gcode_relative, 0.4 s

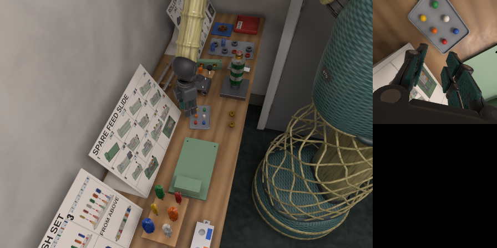R 654 -110 107, 0 1 -100, -34 94 1, 36. Base. Camera 694 617 1021, -2 -58 -82, -99 11 -5

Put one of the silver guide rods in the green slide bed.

G91 G1 X15.2 Y-113.9 Z-1.3 A0.3 B0.1 C14.9 S36.0
